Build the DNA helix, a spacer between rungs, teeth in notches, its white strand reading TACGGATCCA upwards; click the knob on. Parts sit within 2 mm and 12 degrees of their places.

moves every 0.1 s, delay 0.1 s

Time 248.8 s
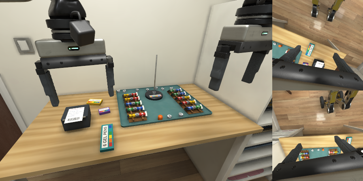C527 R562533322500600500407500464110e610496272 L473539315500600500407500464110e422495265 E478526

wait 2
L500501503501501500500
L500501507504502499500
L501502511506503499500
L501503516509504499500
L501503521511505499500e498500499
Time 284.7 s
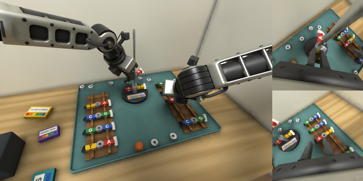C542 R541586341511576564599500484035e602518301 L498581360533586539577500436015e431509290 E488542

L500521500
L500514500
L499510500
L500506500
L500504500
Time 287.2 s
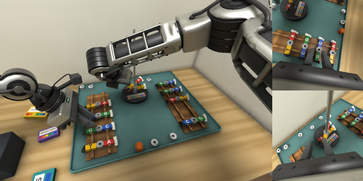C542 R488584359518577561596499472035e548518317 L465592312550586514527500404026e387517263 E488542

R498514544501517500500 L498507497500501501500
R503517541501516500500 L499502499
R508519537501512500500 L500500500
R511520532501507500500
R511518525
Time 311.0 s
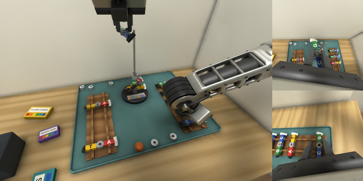C542 R559594321557576530546500411034e594524308 L495529353497577564600500504023e441480272 E488542

L511495508500493500500
L509499506500497500500
hold
L501500501
hold
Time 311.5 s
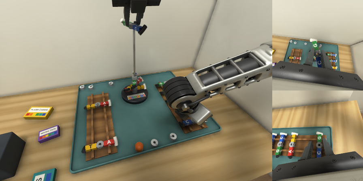C542 R559594321557576530546500411034e594524308 L500526357489576564599500516023e451481274 E488542

hold
L501501506
L501502511
L501502514
L501502513500500500500
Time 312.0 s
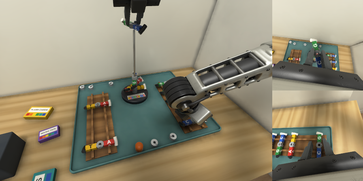C542 R559594321557576530546500411034e594524308 L500527360490577563599500516023e453483276 E488542

L502502513
L502504512
L501505507
L500505502
L500506499
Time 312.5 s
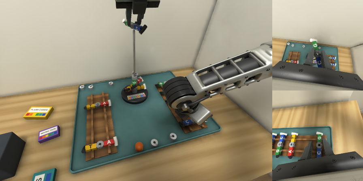C542 R559594321557576530546500411034e594524308 L501529365490577563599500516023e456487279 E488542

L500509500
L500513500e501501500
L500518500e501501500
L500525500
L500532500
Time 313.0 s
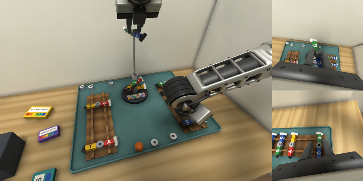C542 R559593321557576530546500411034e594524308 L501535365490576564599500516023e456488280 E488542

L500540500e495514511
L500546500e494519514
L500548500e494523516
L500547500e494526516
L500542500e495526515
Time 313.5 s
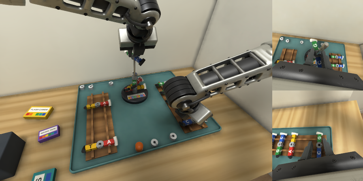C542 R559593321557576530546500411034e594524308 L501559365490577564599500516023e453496285 E488542

L500536500e498521511
L500527500e499517508
L500521500e497516507
L500514500e497512505
L500509500
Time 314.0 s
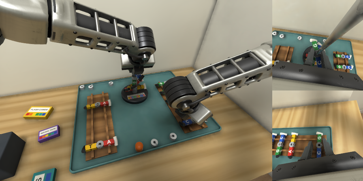C542 R559593321557576530546500411034e594524308 L501575365490577563599500516023e452507291 E488542

L500506500
L500504500
hold
hold
L500501500499499500511
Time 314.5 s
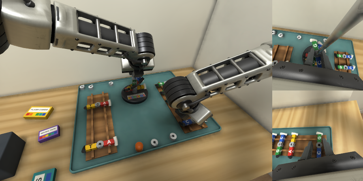C542 R559593321557576530546500411034e594524308 L501577365490576564599500516023e451509292 E488542

hold
hold
L500500500
L501498498
L501494495
L501487489500501500500
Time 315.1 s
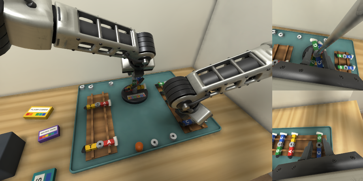C542 R559593321557576530546500411034e594524308 L501577365489577563599500517034e452509292 E488542

L502479484500503500500
L499476481500505500500
L492478483500507500500
L482485489500509500500
L472492495500510500500
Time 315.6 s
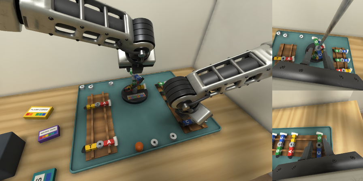C542 R559593321557576530546500411034e594524308 L500567357494577564600500510034e445500288 E488542

L464498501500511500500
L459505506500513500500
L456511510500514500500e455509490
L456514512499514500500e459513489
L457516514500514500500e463518490
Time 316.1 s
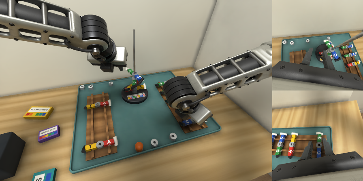C542 R559594321557576530546500411034e594524308 L481567358508576564599500487034e422500283 E488542

L458518515500514500500e466521491
L459519515500514500500
L460520515500514500500
L461522516500514500500
L462523516500514500500
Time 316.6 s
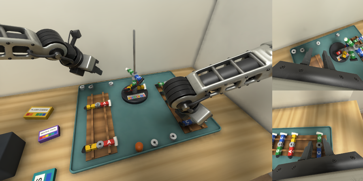C542 R559594321557576530546500411034e594524308 L458577366525577559593499462034e404512278 E488542

L463524515501514501500
L464525515501515501500
L469526513501513501500
L476525510500510500500
L485519507500507500500
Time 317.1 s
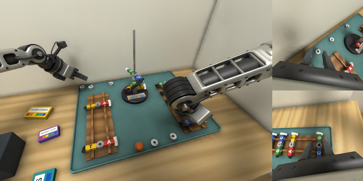C542 R559594321557576530546500411034e594524308 L439591374539577551580499440034e398533278 E488542

L493514504
L497508502501501501500
hold
hold
hold
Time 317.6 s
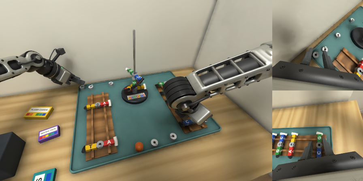C542 R559594321557576530546500411034e594524308 L434597376542577549576500435034e401540280 E488542

hold
L499507500
L499514501
L500516501
L501513500
L500508500
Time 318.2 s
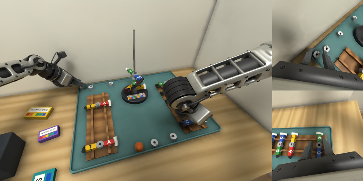C542 R559594321557576530546500411034e594524308 L434602377542577549576500435034e402543280 E488542

L499505500
L500502500
hold
hold
L500500500500500500466
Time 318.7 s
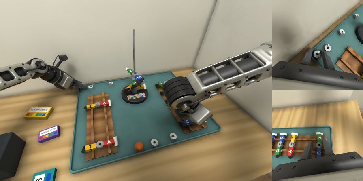C542 R559594321557576530546500411034e594524308 L434604377542577549576500435034e402544280 E488542

hold
hold
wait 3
L500499500
L500495500
L500488500
